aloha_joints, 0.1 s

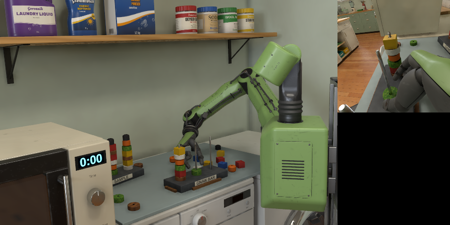R joints -28 123 104 60 123, 384 -249 80, -51 44 -74, 65 76 0, 30, tips 15 16 124, 15 77 126, 7 44 67, -10 42 59. Torso joints 525. Base. Camera 82 1069 508, 28 -94 -17, -96 -28 -5
[-0.493, 2.151, 1.811, 1.055, 2.139, 0.31, 0.015, 0.016, 0.124, 0.015, 0.077, 0.126, 0.007, 0.044, 0.067, -0.010, 0.042, 0.059, 0.525, 0.000, 0.000, 0.000]

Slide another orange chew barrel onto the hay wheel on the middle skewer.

[-0.487, 2.129, 1.749, 1.078, 2.177, 0.32, 0.015, 0.015, 0.124, 0.015, 0.078, 0.126, 0.006, 0.044, 0.073, -0.010, 0.041, 0.065, 0.525, 0.000, 0.000, 0.000]
